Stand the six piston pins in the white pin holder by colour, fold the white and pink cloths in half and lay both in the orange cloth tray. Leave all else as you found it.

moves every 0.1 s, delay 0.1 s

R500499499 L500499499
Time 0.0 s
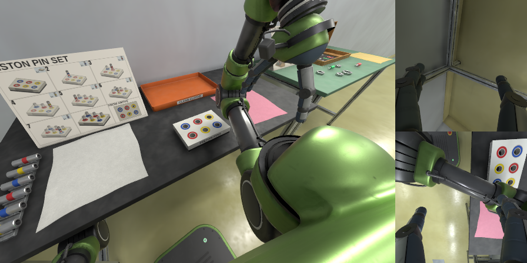C545 R542542321500600500444500583126t500425646i512574647m488574647e530566365 L356698344473588540549548427126t500575645i512426647m488426647e411635263 E466545

E510504
E536513
E569525
E596534
E606538
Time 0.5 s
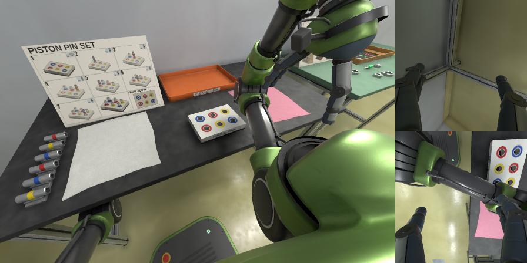C548 R553541315500600500455500589126t500425646i512574647m488574647e546566361 L371697362478588543539548422126t500575645i512426647m488426647e415634274 E473548

E595534
E566524
hold
hold
hold
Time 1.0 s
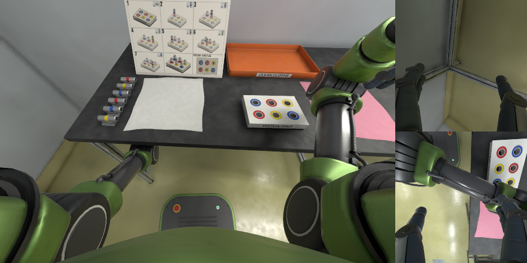C557 R584539285500600500498500600126t500425646i512574647m488574647e598563329 L441694407499588548501548412126t500575645i512426647m488426647e442632309 E499557

hold
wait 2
L500503495500497499500t500498500i500502500m500502500
L501508489500492498500t500490500i500510500m500510500
L502517476500484497500t500488500i500512500m500512500
L503525463500476495500t500489500i500511500m500511500
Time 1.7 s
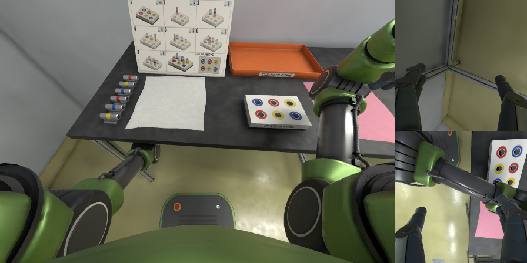C557 R584539285500600500499500600126t500425646i512574647m488574647e599563329 L443695406499588548502548412126t500574646i512428647m488428647e443632308 E500557

L504532447499468493500t500489500i500511500m500511500
L505535433498462492500t500489500i500511500m500511500
L507534422495460491500t500489500i500511500m500511500
L508531415493459490500t500489500i500511500m500511500
L510525411491460490500t500489500i500511500m500511500
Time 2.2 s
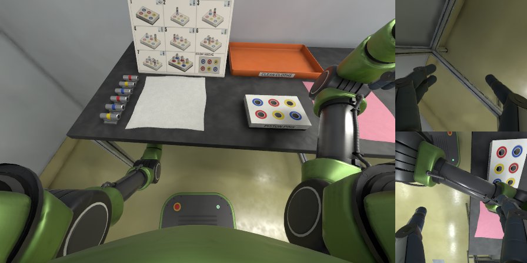C557 R584538285500600500499500600126t500425646i512574647m488574647e599563329 L444707385487589543544544422088t500553646i512448647m488448647e444646289 E500557

R499500499 L511520410490462490500t500489500i500511500m500511500
L513513409488464491500t500489500i500512500m500512500
L514508409487466491500t500489500i500512500m500512500
L516502409485467491500t500488500i500512500m500512500
L518497409484469491500t500488500i500512500m500512500
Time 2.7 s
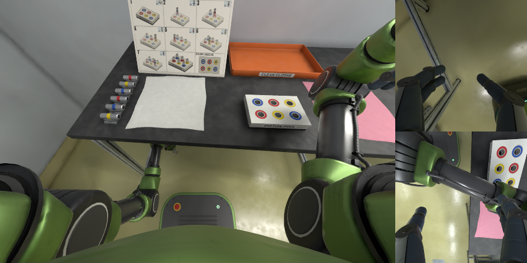C557 R584539285500600500499500600126t500425646i512574647m488574647e599563329 L449715349482596522583527451055t500537646i512465647m488465647e444656259 E500557

L519492410483470491500t500493498i500506499m500506499
L520487411483472491500t500496500i500503500m500503500
L521481412482473491500t500494499i500504499m500504499
L522476414481474491500t500487496i500510497m500510497
L522471416480475491500t500497499i500503499m500503499
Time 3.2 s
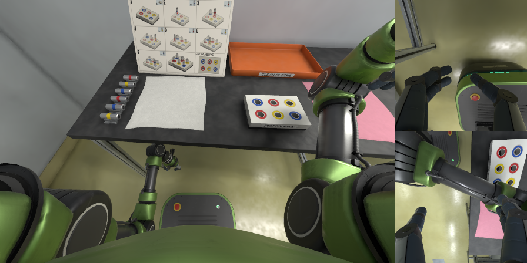C557 R584539285500600500499500600126t500425646i512574647m488574647e599563329 L457712313491599494599508486032t500525645i512475647m488475647e443656232 E500557

L523467418479476492500t500504501i500499501m500499501
L523462420478478492500m500496502
L523458422478479492500
L523453425478480492500
L522450429478481492500i500499500
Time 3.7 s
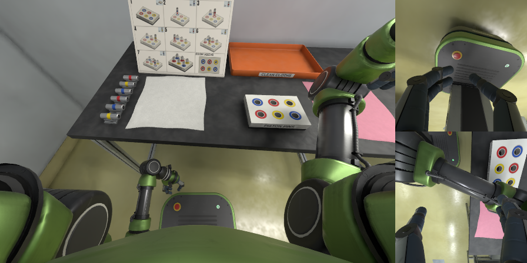C557 R584539285500600500499500600126t500425646i512574647m488574647e598563329 L467699279509594466598497518029t500524645i512478647m488478647e442649209 E500557

L520451437479484493500
L517456447481486494500
L513466461486490495500
L508476474490493497500
L504486485
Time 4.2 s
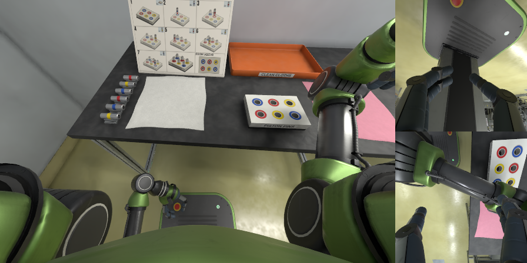C557 R584539285500600500499500600126t500425646i512574647m488574647e598563330 L475680255527580447591497540030t500524645i512477647m488477647e442639191 E500557

L502493493
hold
hold
hold
hold
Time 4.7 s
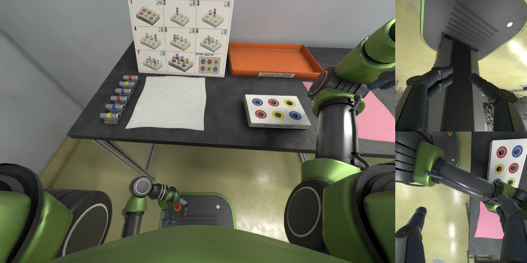C557 R584539285500600500499500600126t500425646i512574647m488574647e598563330 L477677251529577444590497543030t500524645i512477647m488477647e441637189 E500557

R499498498 L499498499
R499495498e500495500 L499495499e502496500
R499490499e500491500 L499491499e501491500
R499486499e500487500 L500487499e501486501
R499482499e500483500 L500483499e500482501
R500478499e500479500 L500479499e500478501
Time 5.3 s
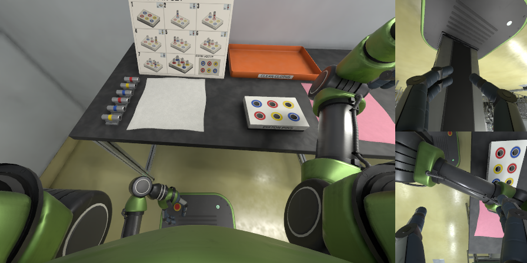C557 R584538285500600500499500600126t500425646i512574647m488574647e598564330 L477676251529577444590497543030t500524645i512477647m488477647e442638189 E500557

R500474498e500475500 L500475499e501476501
R500470498e500471500 L500471500e501475501
R499468498e500468500 L500468500e501474501
R499468499e500469500 L499468500e501473501
R499470499e500470500 L499469499e501472501
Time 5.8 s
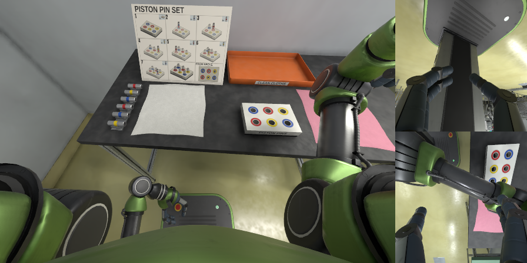C557 R584537285500600500499500600126t500425646i512574647m488574647e599563329 L477675251529577444590497543030t500524645i512477647m488477647e442638189 E500557

R499471499e500472500 L500471499e501472500
R499472499e500473500 L500472499e500473500
R499474499e500474500 L500474499e500473500
R499473499e500474500 L500474499e501473501
R499472498e500473500 L499473499e501473501
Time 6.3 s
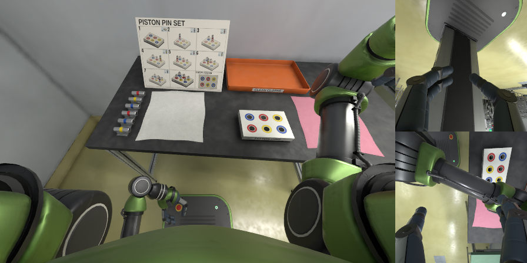C557 R584537285500600500499500600126t500425646i512574647m488574647e598562329 L477675251529577444590497543030t500524645i512477647m488477647e442638189 E500557

R499472498e500473500 L499473499e501473501
R499473498e500473500 L499474499e501473501
R499474499e500474500 L500474499e500473501
R499472499e500473500 L500472499e500473501
R499472499e500472500 L500472499e500473501
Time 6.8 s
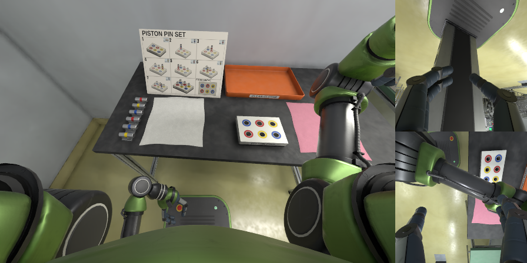C557 R584537285500600500499500600126t500425646i512574647m488574647e598562330 L477675251529577444590497543030t500524645i512477647m488477647e442638189 E500557

R499472498e500472500 L500472499e501473501
R499473498e500473500 L500473499e501473501
R499473498e500473500 L499473499e501473501
R500473499e500473500 L499473499e501473501
R500472499e500473500 L499473499e501473501
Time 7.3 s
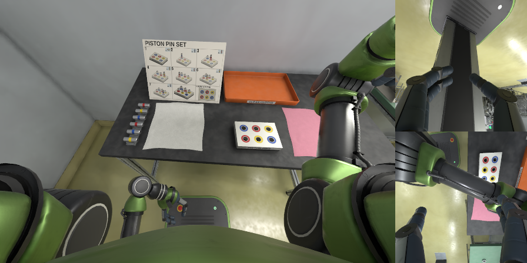C557 R584537285500600500499500600126t500425646i512574647m488574647e598562330 L477675251529577444590497543030t500524645i512477647m488477647e442638189 E500557

R499472499e500473500 L500473499e500473501
R499473498e500473500 L500474499e500473501
R499473498e500473500 L500474499e500473501
R499473498e500474500 L499474499e501473501
R499473499e500474500 L499473499e501473501
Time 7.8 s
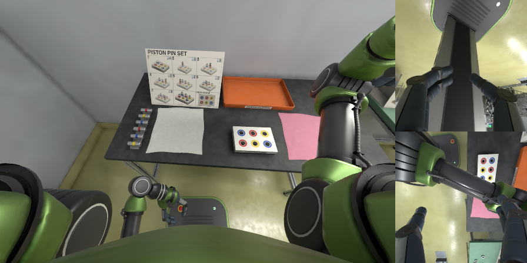C557 R584537285500600500499500600126t500425646i512574647m488574647e598562329 L477675251529577444590497543030t500524645i512477647m488477647e442638189 E500557

R499473499e500474500 L500474499e501473501
R499472499e500473500 L500472499e500473501
R499473498e500473500 L500473499e500473501
R499472498e500472500 L499472499e501473501
R499473498e500474500 L499474499e501473501
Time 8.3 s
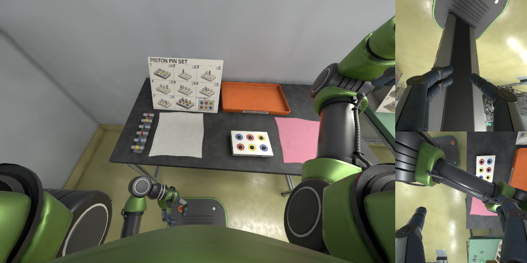C557 R584537285500600500499500600126t500425646i512574647m488574647e598562329 L477675251529577444590497543030t500524645i512477647m488477647e442638189 E500557

R499473498e500473500 L499473499e501473501
R499473499e500473500 L500473499e500473501
R499473499e500473500 L500473499e500473501
R499472499e500473500 L500473499e500473501
R499472498e500472500 L499473499e501473501
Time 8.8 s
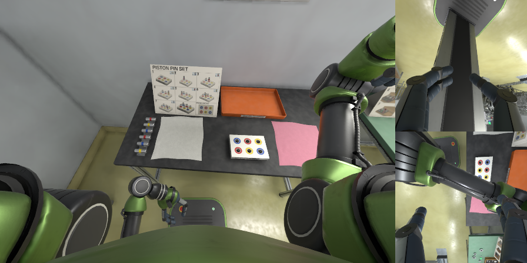C557 R584537285500600500499500600126t500425646i512574647m488574647e598563329 L477675251529577444590497543030t500524645i512477647m488477647e442638189 E500557

R499472498e500473500 L499473499e501473501
R499472498e500473500 L499473499e501473501
R499473498e500473500 L500473499e500473501
R499473498e500473500 L500473499e500473501
R499474498e500474500 L500474499e500473500
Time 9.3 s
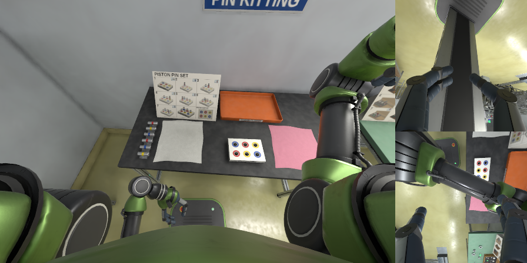C557 R584537285500600500499500600126t500425646i512574647m488574647e598562329 L477675251529577444590497543030t500524645i512477647m488477647e442638189 E500557

R499476498e500476500 L499476499e501473500
R499479499e500480500 L499480499e501474500
R499484499e500484500 L499484499e501479500
R499488499 L500489499e501485500
L500493499
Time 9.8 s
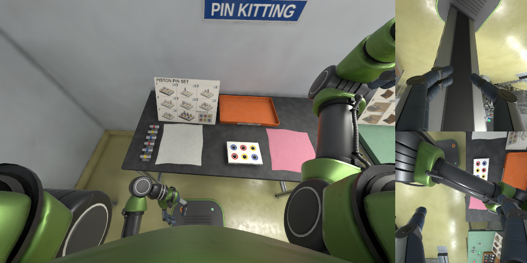C557 R584539285500600500499500600126t500425646i512574647m488574647e598564329 L477677251529577444590497543030t500524645i512477647m488477647e442638189 E500557

R499495498
hold
R499498498
hold
hold
L498501504500499500500
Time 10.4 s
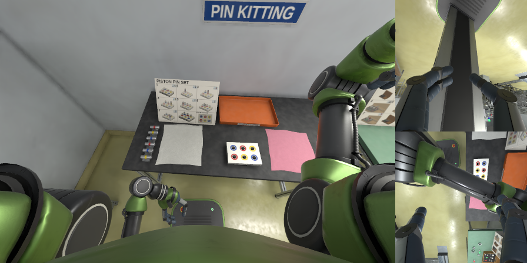C557 R584539285500600500499500600126t500425646i512574647m488574647e598563329 L477677251529577444590497543030t500524645i512477647m488477647e441637189 E500557

L498503512501498500500
L496507525502495501500
L494511540503492503500
L490514556505489504500
L485515568506487505500
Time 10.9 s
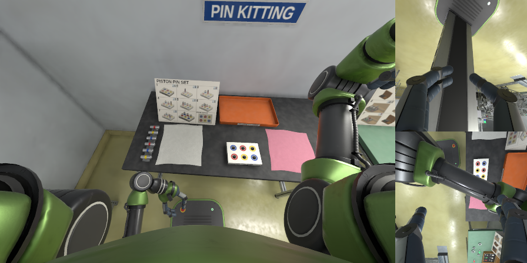C557 R584539285500600500499500600126t500425646i512574647m488574647e598563330 L476679260531579447587498548030t500524645i512477647m488477647e444641194 E500557

L479513576506485506500
L474510579507484506500
L469507579507484506500
L465503578507484506500
L460500576506484506500
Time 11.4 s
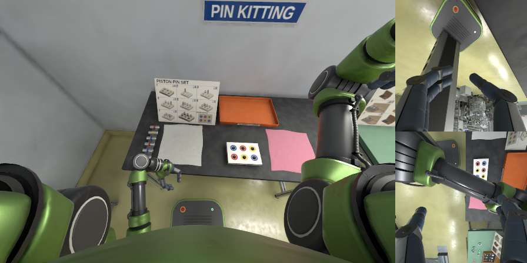C557 R584539285500600500499500600126t500425646i512574647m488574647e598563329 L467684291535585461576499565030t500524645i512477647m488477647e448651215 E500557

L456496574506484506500
L452492571506484506500
L449489569506485506500
L446485566506485507500
L443483562505485507500
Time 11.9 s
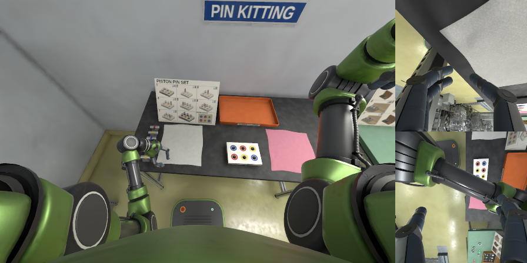C557 R584539285500600500499500600126t500425646i512574647m488574647e599563329 L448682321535590475560499580030t500524645i512477647m488477647e445656240 E500557

L440479558505485506500
L439477553505485506500
L443477545505487506500
L450479537504488505500
L462483526503491504500
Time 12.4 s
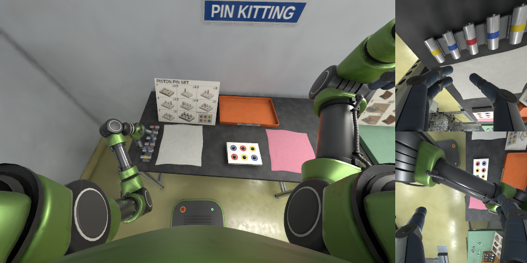C557 R584539285500600500499500600126t500425646i512574647m488574647e599563329 L427675342532594486544498590030t500524645i512477647m488477647e436655261 E500557

L474487517502494503500
L485492508
L493496503
hold
hold
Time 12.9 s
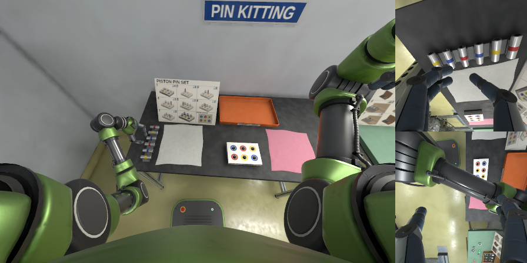C557 R584538285500600500499500600126t500425646i512574647m488574647e599563329 L416671349529595491536498593030t500524645i512477647m488477647e431653268 E500557

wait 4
L500499498
hold
hold
hold
L498503494
L495507488
L491515477
L487521466
